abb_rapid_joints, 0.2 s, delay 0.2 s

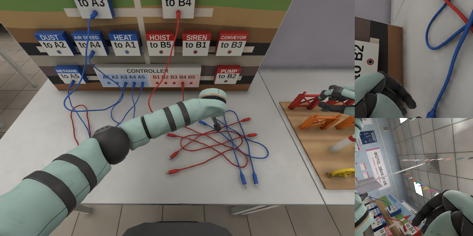R joints 29 122 -49 118 24 79 1, 414 -308 261, 54 68 -50, -4 61 79, 7, tips 15 26 90, 15 54 91, 5 36 62. L joints 74 3 -56 67 38 -88 46, 597 -109 26, 34 37 -86, -74 68 0, 7, tips 14 -25 90, 15 -53 92, 5 -36 62. Torso joints 179. Base. Head 0 41. Camera 183 -3 507, 60 0 -80, 0 -100 0
T_ROB_R: MoveAbsJ [29.5,122.3,-49.4,117.6,23.5,78.6,1.3], vmax, fine, tool0;
T_ROB_R: g_MoveTo 6.8;
T_ROB_R: Set_thumb [14.7,25.6,90.3];
T_ROB_R: Set_index [14.8,53.7,91.3];
T_ROB_R: Set_middle [5.0,36.3,62.3];
T_ROB_L: MoveAbsJ [74.3,2.9,-55.9,67.2,37.5,-87.9,46.1], vmax, fine, tool0;
T_ROB_L: g_MoveTo 7.2;
T_ROB_L: Set_thumb [14.3,-25.1,90.2];
T_ROB_L: Set_index [14.7,-53.2,91.5];
T_ROB_L: Set_middle [5.3,-36.4,62.3];
Set_torso [179.2];
Set_base [0.0,0.0,0.0];
Set_head [-0.1,41.3];

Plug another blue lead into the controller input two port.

T_ROB_R: g_MoveTo 6.6;
T_ROB_R: Set_thumb [14.9,25.8,90.5];
T_ROB_R: Set_index [14.8,53.8,91.3];
T_ROB_R: Set_middle [5.1,36.8,62.3];
T_ROB_L: MoveAbsJ [72.8,2.1,-58.0,63.9,34.4,-82.9,45.8], vmax, fine, tool0;
T_ROB_L: g_MoveTo 7.3;
T_ROB_L: Set_thumb [14.3,-25.3,90.3];
T_ROB_L: Set_index [14.8,-53.3,91.8];
T_ROB_L: Set_middle [5.2,-36.7,61.6];
Set_base [0.0,0.1,0.0];
Set_head [0.1,41.3];
